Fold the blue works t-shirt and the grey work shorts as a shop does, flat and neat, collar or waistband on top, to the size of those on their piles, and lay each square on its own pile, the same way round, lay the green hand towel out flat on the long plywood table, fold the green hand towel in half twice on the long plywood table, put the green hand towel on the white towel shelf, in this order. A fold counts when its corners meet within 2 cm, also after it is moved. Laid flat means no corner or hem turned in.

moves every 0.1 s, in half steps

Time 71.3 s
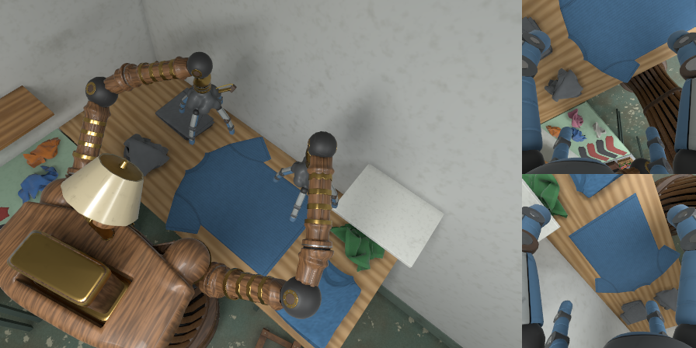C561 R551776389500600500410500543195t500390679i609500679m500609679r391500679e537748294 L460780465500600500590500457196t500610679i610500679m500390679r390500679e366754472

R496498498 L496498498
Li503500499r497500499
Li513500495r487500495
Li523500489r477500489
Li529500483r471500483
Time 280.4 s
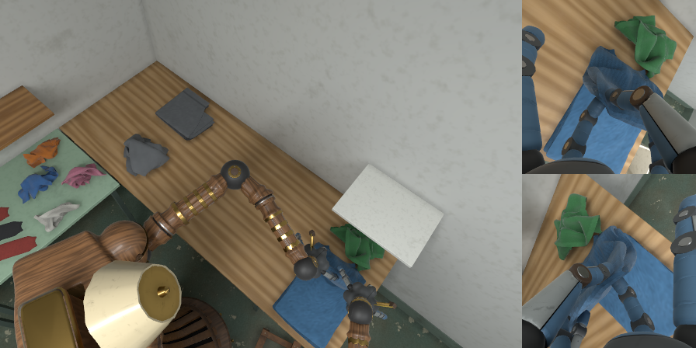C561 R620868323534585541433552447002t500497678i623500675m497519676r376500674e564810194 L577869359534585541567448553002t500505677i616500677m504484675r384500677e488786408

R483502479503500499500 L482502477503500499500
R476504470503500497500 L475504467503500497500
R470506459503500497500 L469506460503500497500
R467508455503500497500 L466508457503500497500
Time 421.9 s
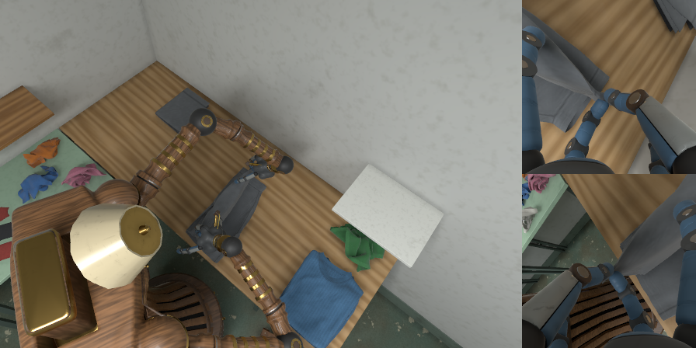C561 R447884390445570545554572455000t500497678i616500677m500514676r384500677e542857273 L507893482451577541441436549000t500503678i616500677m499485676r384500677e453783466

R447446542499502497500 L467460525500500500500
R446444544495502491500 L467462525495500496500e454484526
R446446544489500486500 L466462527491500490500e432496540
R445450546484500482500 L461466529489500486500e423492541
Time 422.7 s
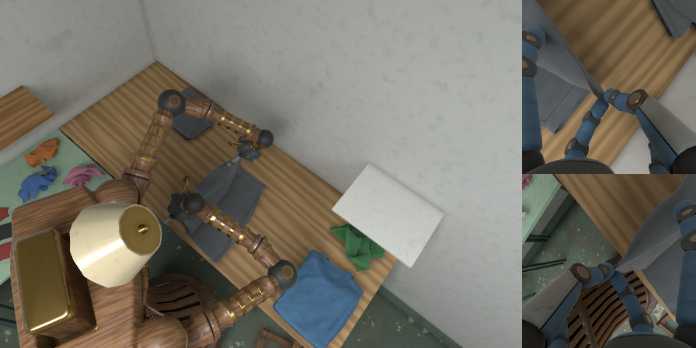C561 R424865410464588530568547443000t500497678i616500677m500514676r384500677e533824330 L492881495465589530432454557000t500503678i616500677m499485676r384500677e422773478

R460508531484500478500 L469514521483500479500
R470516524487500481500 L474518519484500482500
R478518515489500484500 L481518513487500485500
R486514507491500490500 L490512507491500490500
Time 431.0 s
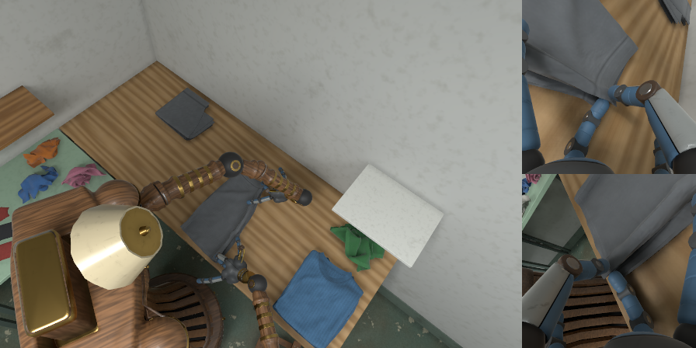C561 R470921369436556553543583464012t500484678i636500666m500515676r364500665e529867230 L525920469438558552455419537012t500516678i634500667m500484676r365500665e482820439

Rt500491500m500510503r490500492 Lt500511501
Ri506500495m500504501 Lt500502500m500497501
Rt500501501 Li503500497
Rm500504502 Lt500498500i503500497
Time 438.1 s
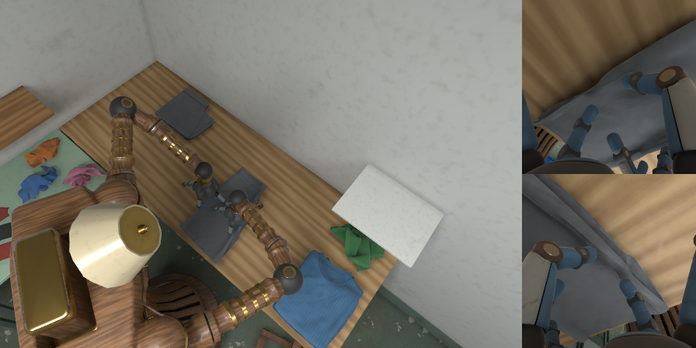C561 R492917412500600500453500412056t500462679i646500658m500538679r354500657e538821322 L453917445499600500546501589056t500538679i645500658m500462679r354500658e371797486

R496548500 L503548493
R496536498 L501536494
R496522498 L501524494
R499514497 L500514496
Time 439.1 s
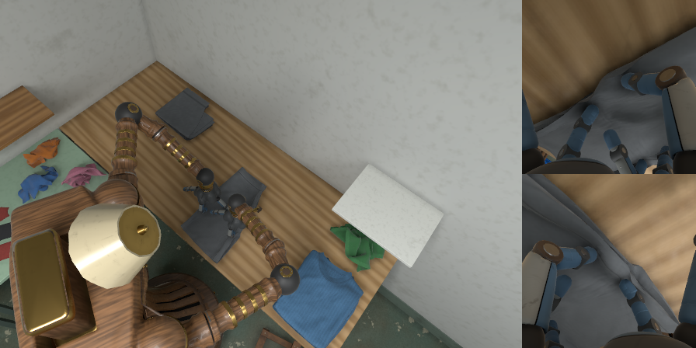C561 R491926413501600500453500412054t500463679i646500658m500537678r354500657e537826324 L454926444500600500546500589054t500537679i645500658m500463678r354500658e374805487

Rt500505500 Lt500495500
Rt500505500m500495500 Lt500494499m500505500
Rt500505500m500495500 Lt500494500m500505500
Rt500505500m500495500 Lt500495500m500505500
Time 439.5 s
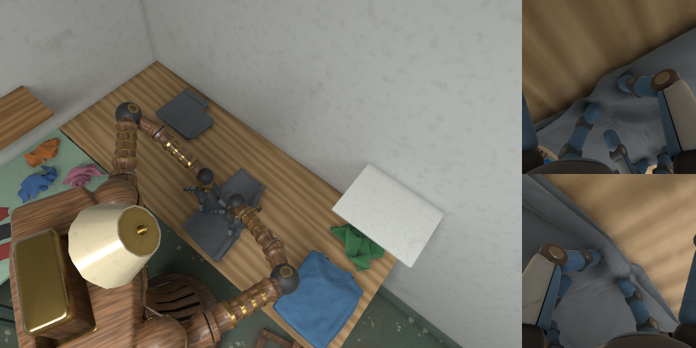C561 R491926413501600500453500412044t500469679i646500658m500533679r354500657e537826324 L454926444500600500546500589044t500531679i645500658m500468679r354500658e374805487

Rt500506500m500495500 Lt500495500m500505500
Rt500506500m500495500 Lt500494499m500499500
Rt500506499m500495500 Lt500494500
Rm500495500 Lt500495500
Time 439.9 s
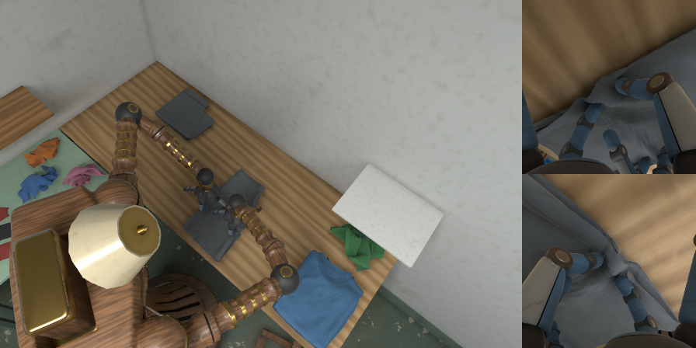C561 R491926413501600500453500412033t500475679i646500658m500528679r354500657e537826324 L454926444500600500546500589037t500526679i645500658m500469678r354500658e374805487

Rt500499500m500495500 Lt500495500
Rt500501500m501500500 Lt500489494i497500502m500515494r502500501
Rt500512494i498500502m500485492r504500503 Lt500479487i492500506m500531483r505500504
Rt500523487i494500505m500470481r507500506 Lt500473481i492500506m501541473r508500506
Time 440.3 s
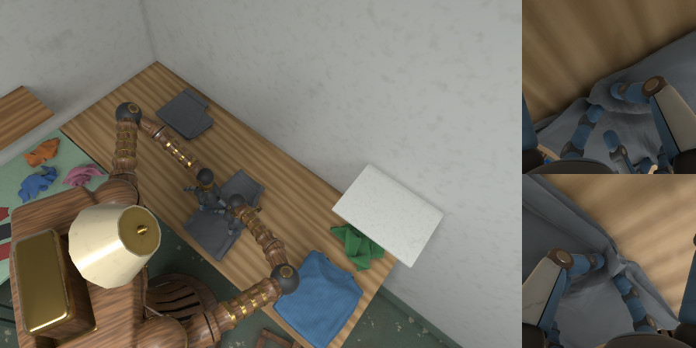C561 R491926413501600500453500412024t500479678i646500658m500523677r355500658e537826324 L454926444500600500546500589012t500513674i642500661m499481673r357500660e374805487

Rt500527482i491500508m500462473r508500506 Lt500481487i492500506m501529480r508500506
Rt500519487i492500507m501473480r508500506 L499498497t500486491i492500506m501522486r508500506
Ri492500506r508500506 Li492500505r508500506
Ri492500506r508500505 Lt500484489i492500505m501524484r508500505
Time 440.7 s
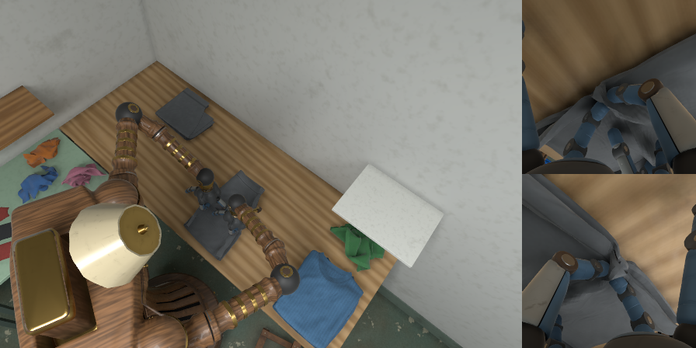C561 R491927413501600500453500412004t500489672i635500667m500512671r365500666e537826324 L454926444500600500546500589002t500510673i632500668m499489670r366500667e374805487

Rr508500505 Lt500480487i492500505m501525483r508500505
Rt500517488i498500501r508500505 Lt500479487i493500504m501526483r508500505
Rm500474481r508500505 Lt500479486i492500504r508500505
Rr508500505 Lt500478485i493500504m501528480r509500504
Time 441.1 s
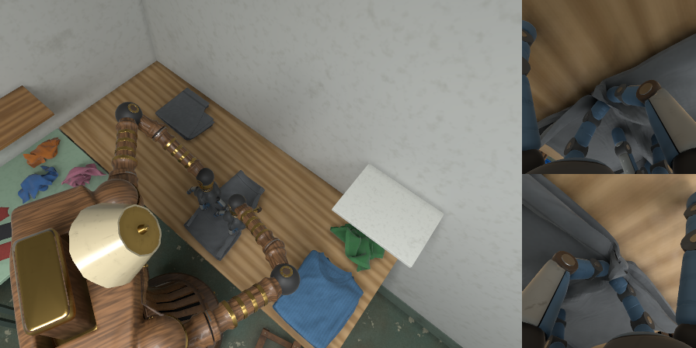C561 R491927413501600500453500412004t500488673i629500671m500512671r374500672e537826324 L454926444500600500546500589001t500509675i623500673m499488672r376500673e374805487

Rt500518488i497500502r509500504 Li494500503r506500503
Ri495500503r507500504 Lt500478484i495500503r505500502
Ri496500502r505500502 Lm501529478
Rm500473480
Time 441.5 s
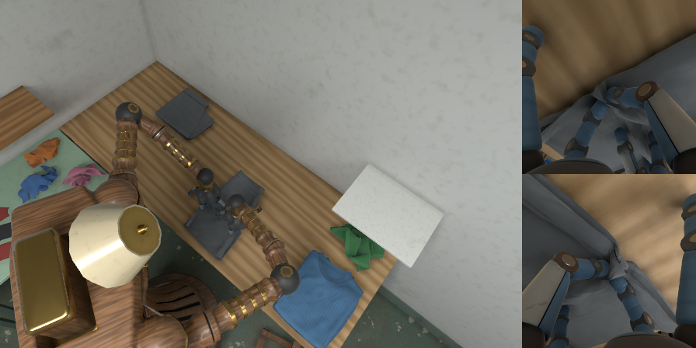C561 R491927413500600500453500412004t500489673i624500674m500512672r382500676e537826323 L454926444500600500546500589001t500509675i616500677m499488673r383500676e374805487

Ri498500501r503500501
Rt500519487i496500502
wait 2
Ri497500501
hold
Ri497500501
Ri497500501
hold
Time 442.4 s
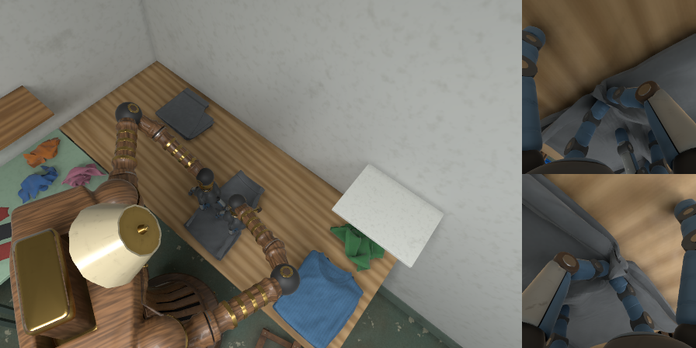C561 R491927413500600500453500412003t500489673i616500677m500512672r383500676e537826323 L454926444500600500546500589001t500509675i615500677m499488673r384500677e374805487

hold
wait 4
R499496497 L499496497
R499490497 L499492497
R502480496 L499482497
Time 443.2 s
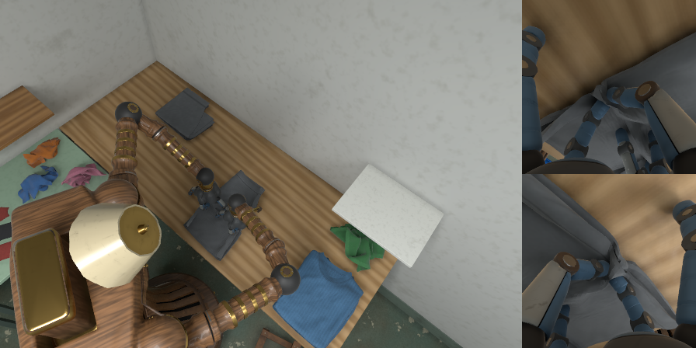C561 R491925413500600500453500412003t500489673i615500677m500512672r384500677e537825323 L454925444500600500546500589001t500509675i615500677m499488673r384500677e374805487

R502470496 L498470499
R500460496 L496460498
R500452496e503488499 L496452498
R501448498e503486499 L498448499
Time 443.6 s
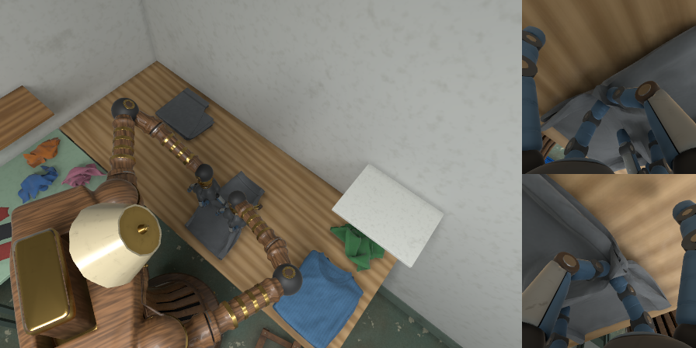C561 R492916412501600500453500412003t500489673i615500677m501512672r384500677e538822322 L454916444500600500546500589001t500509675i615500677m499488673r384500677e372798486

R502450496e504474500 L498450499
R502458496 L498458499
R499468497 L498468499
R499476497 L498478499
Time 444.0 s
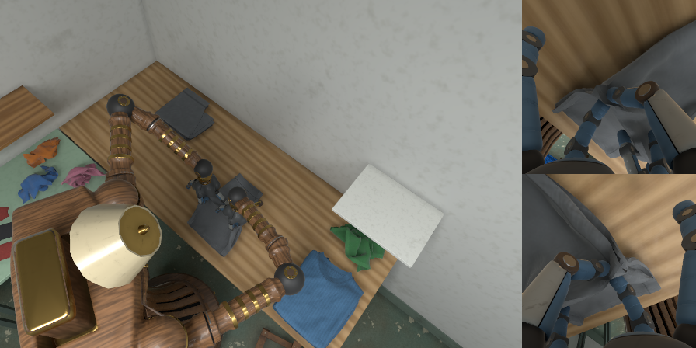C561 R492908412501600500453501412003t500489673i615500677m501512672r384500677e539816322 L453908444500600500546500589001t500509675i615500677m499488673r384500677e370791485

R499486497 L499486497
hold
hold
R500498496 L498498499
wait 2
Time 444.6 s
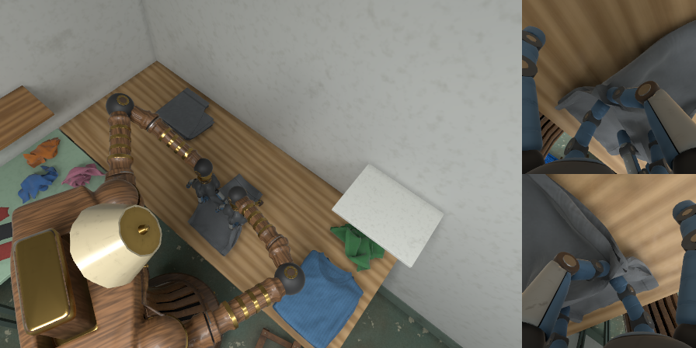C561 R492907412501600500453500412003t500489673i615500677m501512672r384500677e539815321 L453907444500600500546500589001t500509675i615500677m499488673r384500677e370790485

hold
R501498498
hold
R499496497 L499496497
R499490497 L497490497
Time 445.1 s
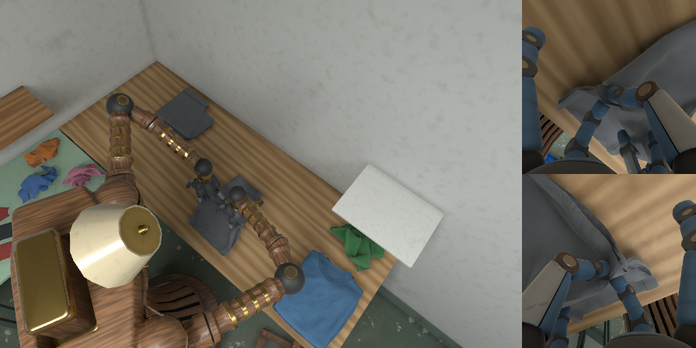C561 R492907412501600500453500412003t500489673i615500677m501512672r384500677e539815322 L453906444500600500546500589001t500509675i615500677m499488673r384500677e370790485

R499480497 L497480497
R500466496 L498466499
R502452496 L498452499
R501438498 L498438499
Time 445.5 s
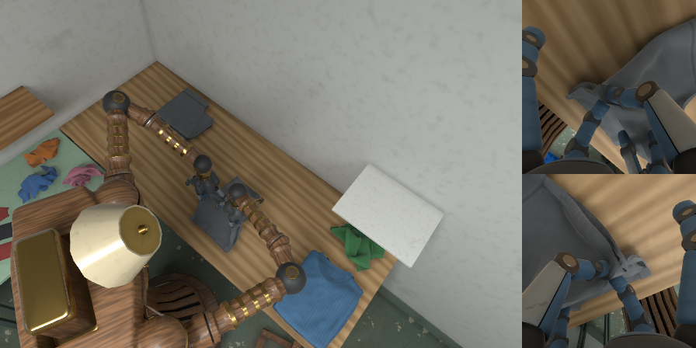C561 R492898412501600500453500412003t500489673i615500677m501512672r384500677e540811321 L453898445500600500546500589001t500509675i615500677m499488673r384500677e368784484

R501428498 L498428499
R503426497 L499426502
R503426499 L499426502
R503426499 L501426503e481476489
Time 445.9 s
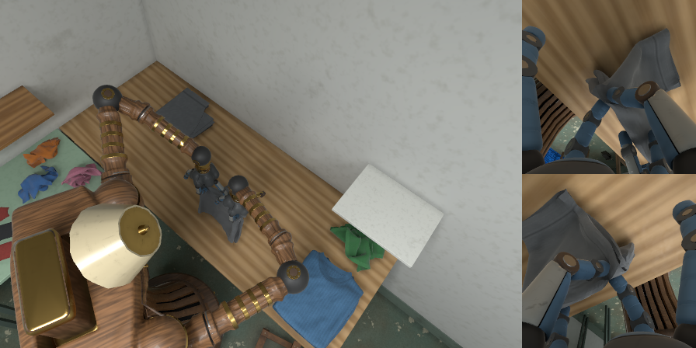C561 R493882413501600500453501412003t500489673i615500677m500512672r384500677e540803320 L453882445500600500546500589001t500509675i615500677m499488673r384500677e364773479

R504426500501500498500 L501426503503500499500e474500495
R505428502504500495500 L500428504506500496500e473496492
R505428504507500494500e500468496 L502428505507500494500e472506494
R505426502510500493500 L505426504510500493500e474504495
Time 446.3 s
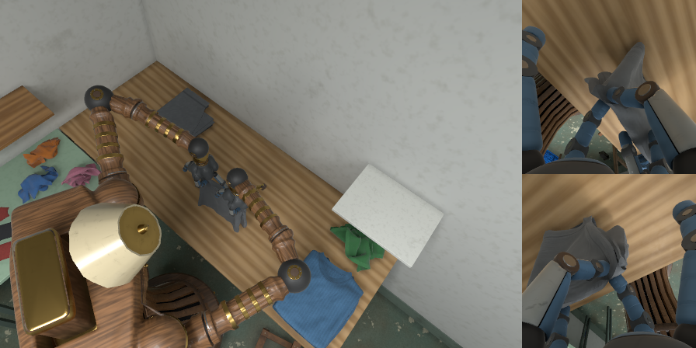C561 R494866414504600505453506412003t500489673i615500677m500512672r384500677e540794319 L454866447504600505546494588001t500509675i615500677m499488673r384500677e357772477

R507426503508500492500 L505426504510500493500e478502495
R509426504508500492500 L506426507510500493500m501529478e483514499
R507430505508500492500 L506432507508500492500e486510498
R505444504508500492500 L506444507507500494500e492492494
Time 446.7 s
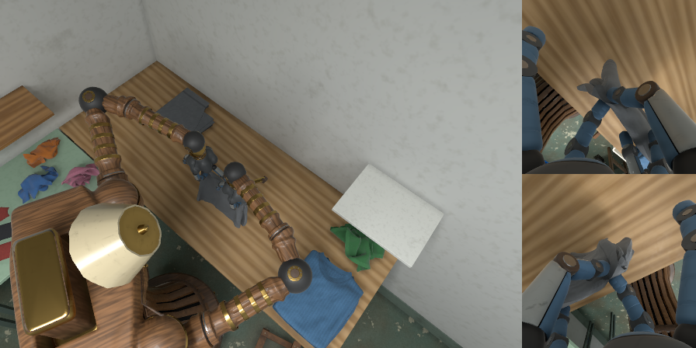C561 R496851416509599511454514412003t500489674i615500677m501511672r384500677e540784317 L456851449509599511546486588001t500509675i615500677m499488673r384500677e352772476

R505458502 L504456506506500496500
R504472500503500497500 L502470501
R503482499 L500482500503500499500
L500492500
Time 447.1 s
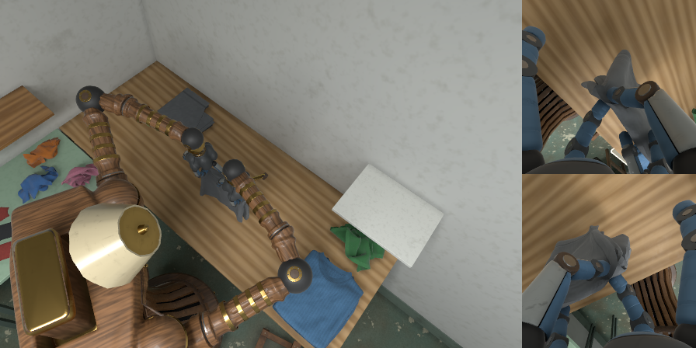C561 R496845417511599513454517413003t500489674i615500677m500511672r384500677e539781316 L457845450511598514546483587001t500509675i615500677m499488673r384500677e351769474

hold
hold
hold
hold
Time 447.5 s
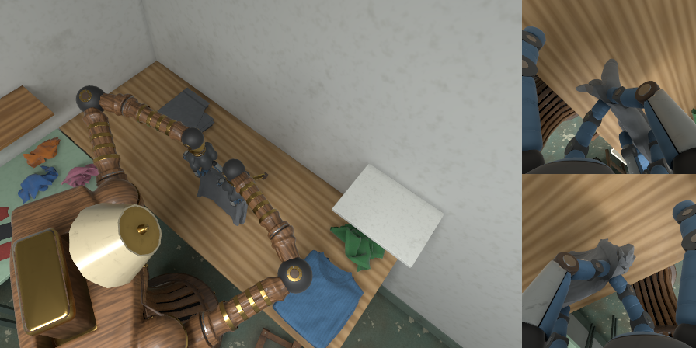C561 R496846417511599513454517413003t500489674i615500677m500511672r384500677e539780316 L457845450511598514546483587001t500509675i615500677m499488673r384500677e351769474

hold
hold
hold
hold
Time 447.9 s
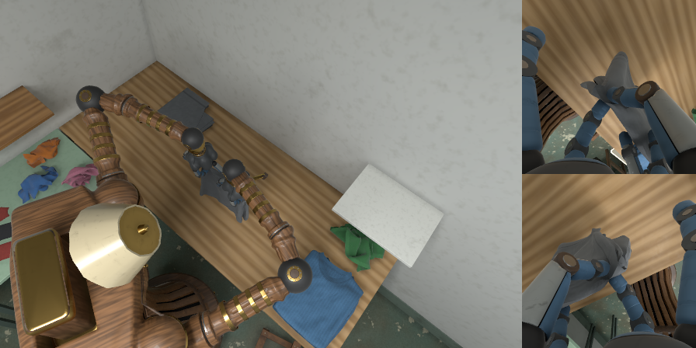C561 R496845417511599513454517413003t500489674i615500677m500511672r384500677e539780316 L457845450511598514546483587001t500509675i615500677m499488673r384500677e351769474

hold
hold
hold
hold
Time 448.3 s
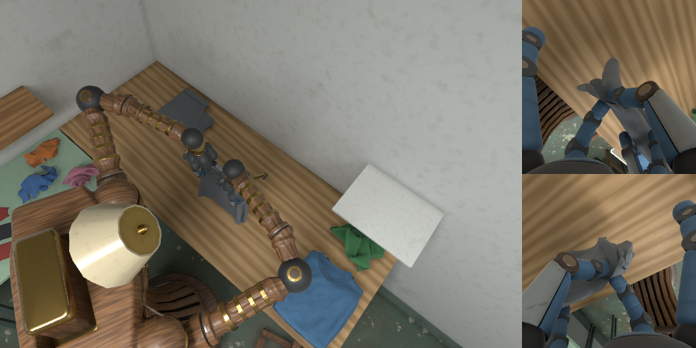C561 R496845417511599513454517413003t500489674i615500677m500511672r384500677e539780316 L457845450511598514546483587001t500509675i615500677m499488673r384500677e351769474

hold
hold
hold
hold
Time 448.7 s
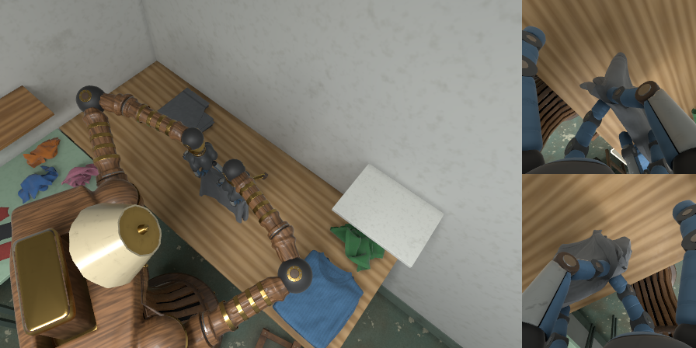C561 R496845417511599513454517413003t500489674i615500677m500511672r384500677e539780316 L457845450511598514546483587001t500509675i615500677m499488673r384500677e351769474

hold
hold
hold
hold
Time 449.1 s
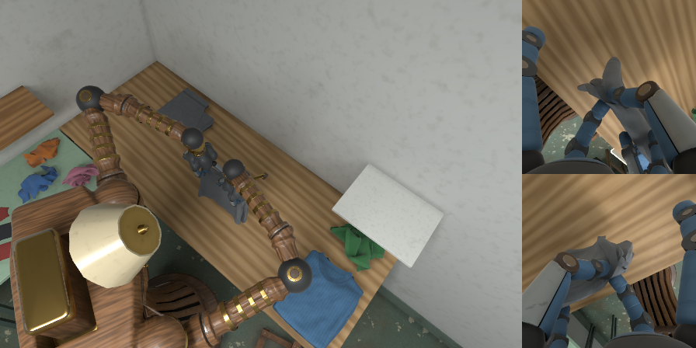C561 R496845417511599513454517413003t500489674i615500677m500511672r384500677e539780316 L457845450511598514546483587001t500509675i615500677m499488673r384500677e351769474

hold
hold
hold
hold
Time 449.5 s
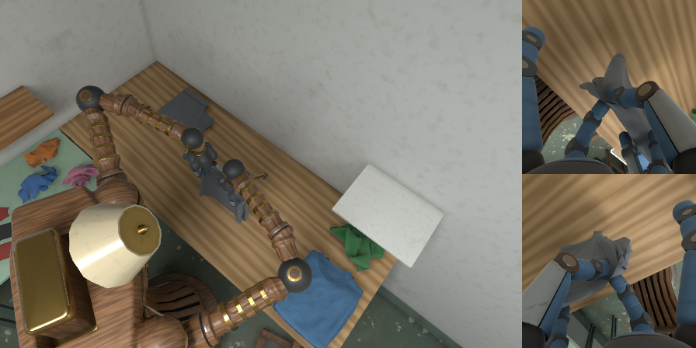C561 R496845417511599513454517413003t500489674i615500677m500511672r384500677e539780316 L457845450511598514546483587001t500509675i615500677m499488673r384500677e351769474

hold
hold
hold
hold
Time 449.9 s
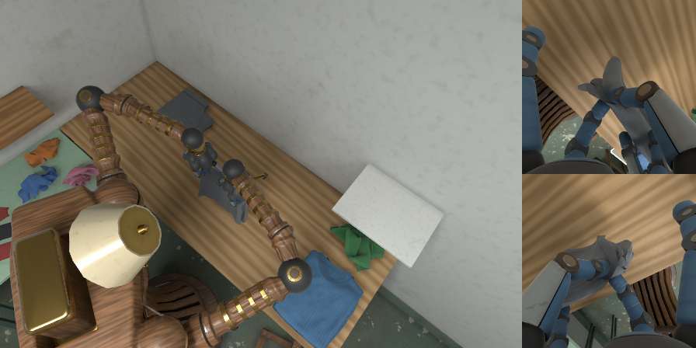C561 R496845417511599513454517413003t500489674i615500677m500511672r384500677e539780316 L457845450511598514546483587001t500509675i615500677m499488673r384500677e351769474

hold
hold
hold
hold
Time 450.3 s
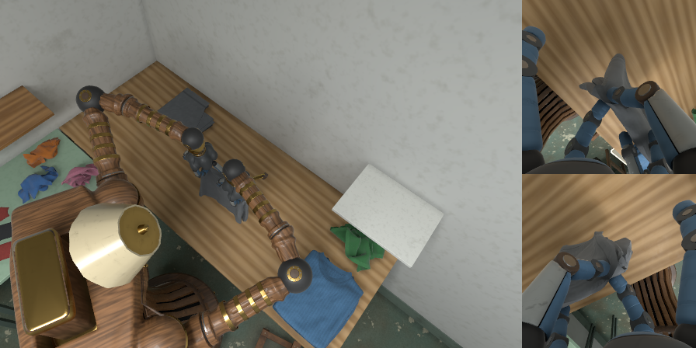C561 R496845417511599513454517413003t500489674i615500677m500511672r384500677e539780316 L457845450511598514546483587001t500509675i615500677m499488673r384500677e351769474

hold
hold
hold
hold
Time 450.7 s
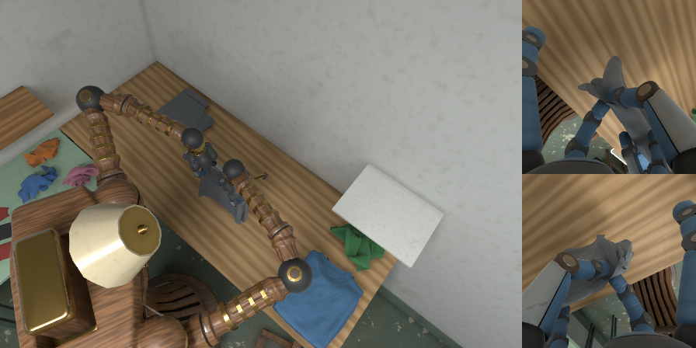C561 R496845417511599513454517413003t500489674i615500677m500511672r384500677e539780316 L457845450511598514546483587001t500509675i615500677m499488673r384500677e351769474

hold
hold
Re501500503 Le502502505
hold
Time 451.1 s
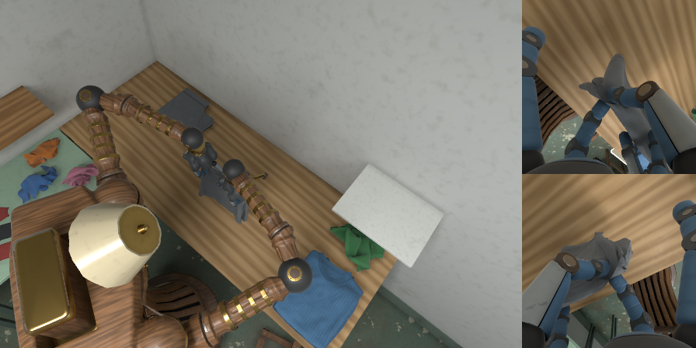C561 R496845417511599513454517413003t500489674i615500677m500511672r384500677e539780316 L457845450511598513546483587001t500509675i615500677m499488673r384500677e351769474

Re501496503 Le504496506
R500502496e503494503 Le506494507
Re503492503 L499500497e505490509
Re503492503 Le505490509
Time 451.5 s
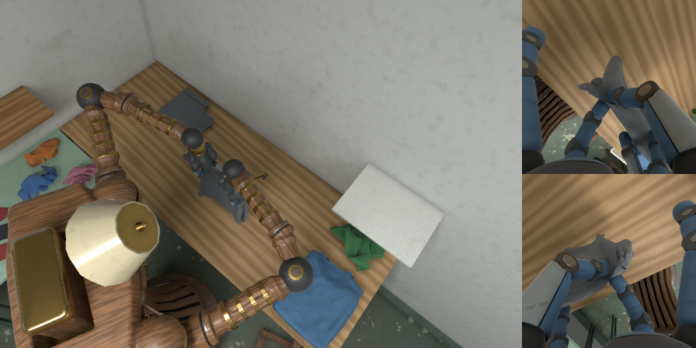C561 R496845417511599513454517413003t500489674i615500677m500511672r384500677e539778316 L457846450511599513546483587001t500509675i615500677m499488673r384500677e352767475

Re502490505 Le505490509
Re502490505 Le507488510
Re502488505 Le507486510
Re502488505 Le507488510
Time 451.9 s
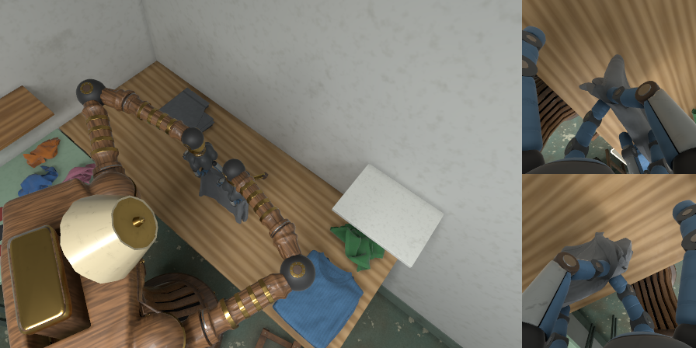C561 R496845417511599513454517413003t500489674i615500677m500511672r384500677e540775317 L457845450511599513546483587001t500509675i615500677m499488673r384500677e353763477

Re502488505 Le507490510
Re502488505 Le507488510
Re502488505 Le507488510
Re502488505 Le507490510
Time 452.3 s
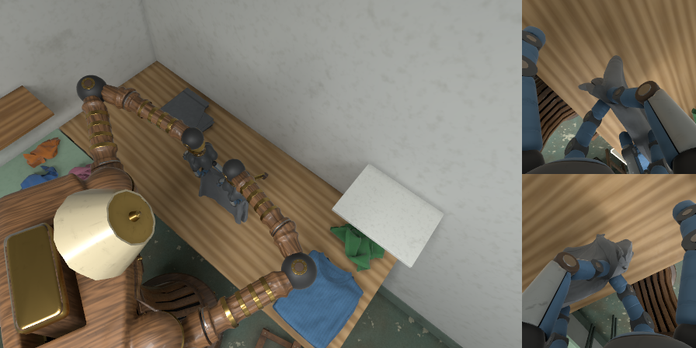C561 R496845417511599513454517413003t500489674i615500677m500511672r384500677e541771317 L457846450511599513546483587001t500509675i615500677m499488673r384500677e354760479

Re502488505 Le507490510
Re502488505 Le507488510
Re500486504 Le509488510
Re500484504 Le509490510
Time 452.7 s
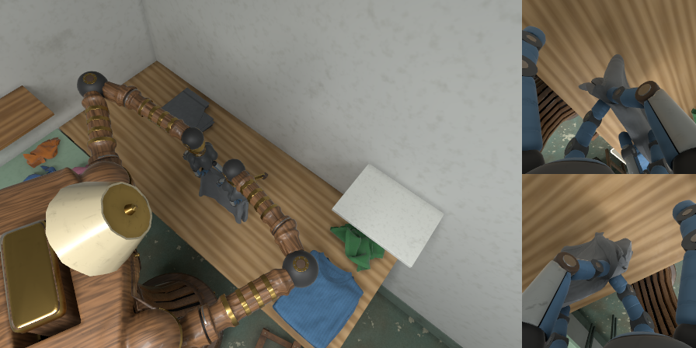C561 R496845417511599513454517413003t500489674i615500677m500511672r384500677e541767318 L457845450511599513546483587001t500509675i615500677m499488673r384500677e355757480

Re500484504 Le507488510
Re500486504 Le508488508
Re500488504 Le506490507
Re500490504 Le506492507
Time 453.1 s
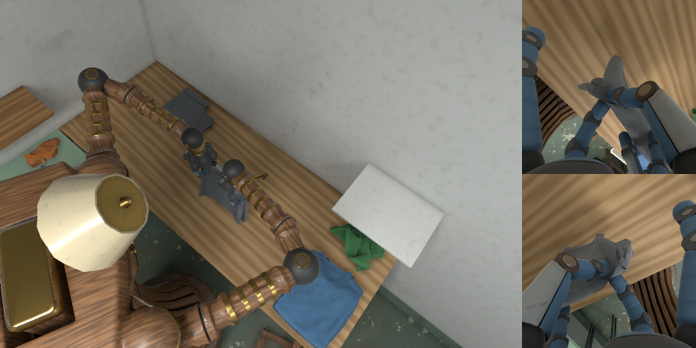C561 R496846417511599513454517413003t500489674i615500677m500511672r384500677e541763318 L457846450511599513546483587001t500509675i615500677m499488673r384500677e357753482

Re500488504 Le506492507
Re498486505 Le506492507
Re498486505 L496498498e507490505
Re498490504 Le505492504
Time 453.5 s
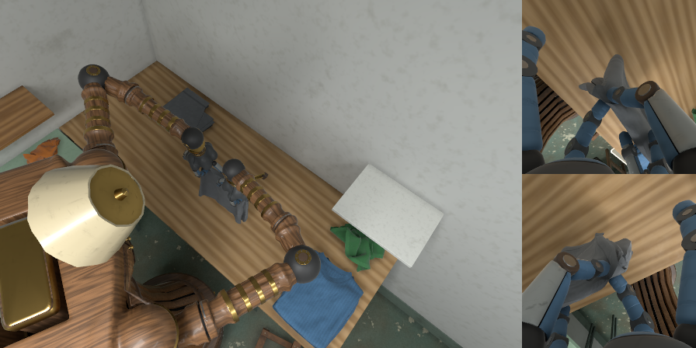C561 R496845417511599513454517413003t500489674i615500677m500511672r384500677e541759319 L457845450511599513546483587001t500509675i615500677m499488673r384500677e358751483

R500500496
R500500496e498496504 Le505498502
L499498497
hold
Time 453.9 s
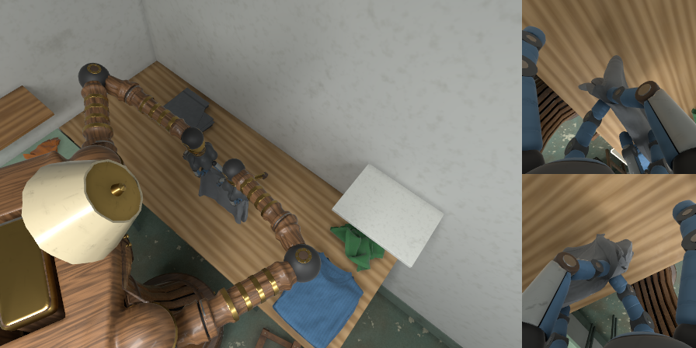C561 R496846417511599513454517413003t500489674i615500677m500511672r384500677e541757319 L457845450511599513546483587001t500509675i615500677m499488673r384500677e358749483

hold
hold
hold
hold
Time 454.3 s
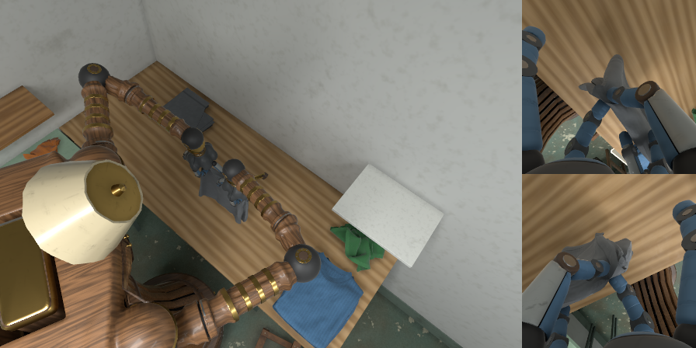C561 R496846417511599513454517413003t500489674i615500677m500511672r384500677e541758319 L457845450511598513546483587001t500509675i615500677m499488673r384500677e358750483

hold
hold
hold
hold
hold
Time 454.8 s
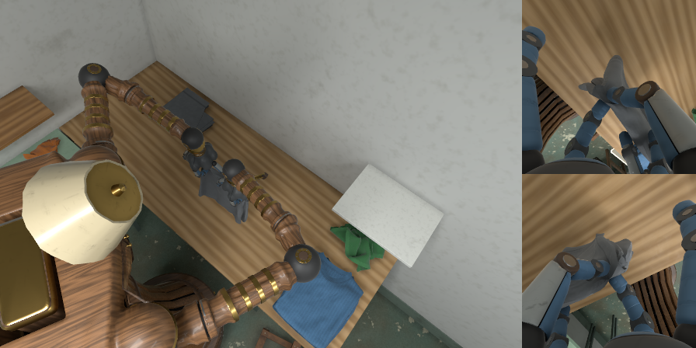C561 R496846417511599513454517413003t500489674i615500677m500511672r384500677e541758319 L457845450511598513546483587001t500509675i615500677m499488673r384500677e358750483

R504498495501500498500 L504498500
R511498496501502498500 L512498503501502498500
R519498497503506497500 L525498509503508497500
R526498496504510495500 L536498512503510497500
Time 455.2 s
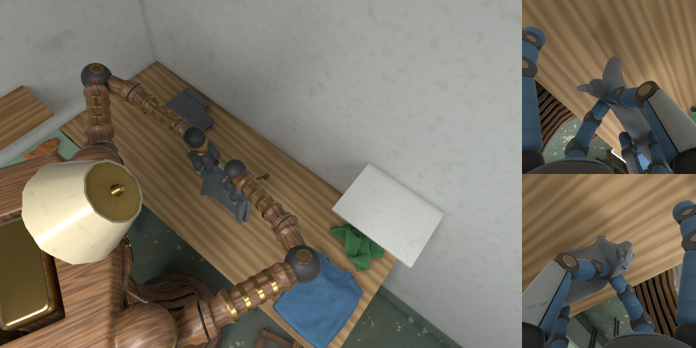C561 R499845417513598514451519415003t500489674i615500677m501511672r384500677e541757318 L461845451513598514549482585001t500509675i615500677m499488673r384500677e360750484

R537500496504514495500 L551498518504514495500
R545500498507516494500 L563498521507516494500
R545498496507518494500 L568496523508518492500
R545498496506518492500 L569496522506518492500
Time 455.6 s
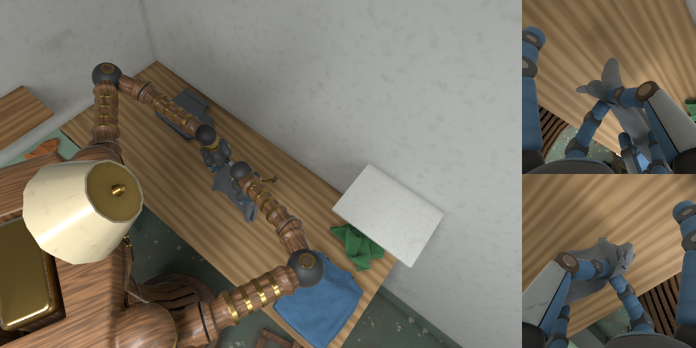C561 R509845418519597516442524422003t500489674i615500677m501511672r384500677e543757315 L475845457518597516558476578001t500509675i615500677m498488673r384500677e369751486

R545498496506518492500 L568498519506518492500
R545498496506518492500 L566498518506518492500e543506506
R545500496505518493500 L569498517506518492500e546506505
R546500494503518493500 L570498515506518492500e544510504
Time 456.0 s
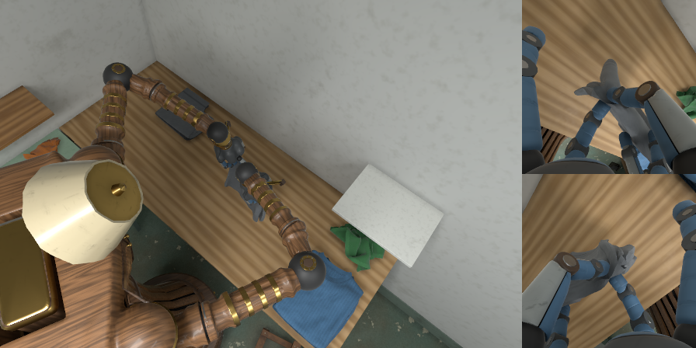C561 R519845418526595517433530432003t500489674i615500677m501511672r384500677e544756313 L491845461526595516567471568001t500509675i615500677m498488673r384500677e378752487

R546500494504518491500t500520486 L571498513506518492500e547512503
R544498495504516491500 L569496513506516492500e542512503
R537498495503514493500 L559498510504514491500e537512501
R527502492502512495500m498473480 L545500507503512493500
